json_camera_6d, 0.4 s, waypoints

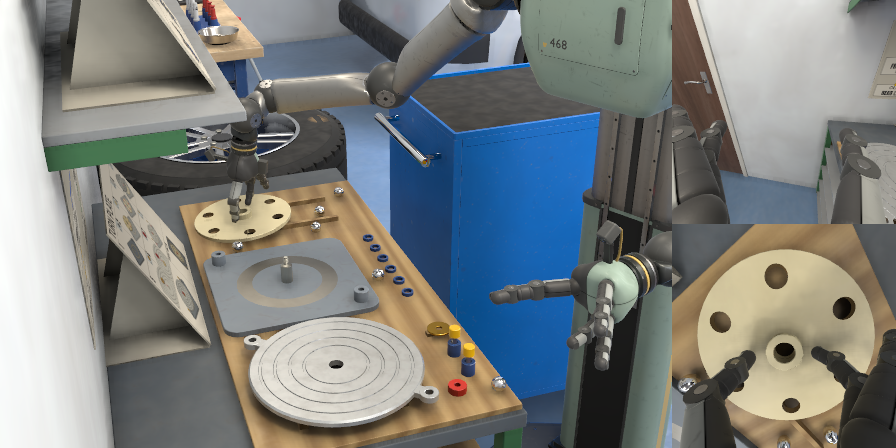R -221 -40 2018, -8 86 50, 27 -47 84, 64, tips 0 -43 145, 23 103 129, 0 40 146, -23 103 129. L 259 119 1096, -88 30 -37, -46 -29 84, 126, tips 0 76 145, 23 -102 129, 0 -74 147, -23 -102 129. Base. Camera 916, -4 -89 -45
{"right": {"position": [-0.221, -0.040, 2.018], "rotation": [-0.960, -0.203, 0.190, 0.266, -0.469, 0.842], "gripper": 0.064, "thumb": [0.000, -0.043, 0.145], "index": [0.023, 0.103, 0.129], "middle": [0.000, 0.040, 0.146], "ring": [-0.023, 0.103, 0.129]}, "left": {"position": [0.259, 0.119, 1.096], "rotation": [-0.149, -0.909, -0.389, -0.455, -0.286, 0.843], "gripper": 0.126, "thumb": [0.000, 0.076, 0.145], "index": [0.023, -0.102, 0.129], "middle": [0.000, -0.074, 0.147], "ring": [-0.023, -0.102, 0.129]}, "base": [0.000, 0.000, 0.000]}

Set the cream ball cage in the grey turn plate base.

{"right": {"position": [-0.221, -0.033, 2.022], "rotation": [-0.960, -0.210, 0.185, 0.265, -0.476, 0.838], "gripper": 0.031, "thumb": [0.000, -0.024, 0.145], "index": [0.023, 0.104, 0.128], "middle": [0.000, 0.022, 0.146], "ring": [-0.023, 0.104, 0.128]}, "left": {"position": [0.259, 0.119, 1.096], "rotation": [-0.148, -0.909, -0.390, -0.456, -0.287, 0.842], "gripper": 0.126, "thumb": [0.000, 0.076, 0.145], "index": [0.023, -0.102, 0.129], "middle": [0.000, -0.074, 0.147], "ring": [-0.023, -0.102, 0.129]}, "base": [0.000, -0.001, 0.001]}
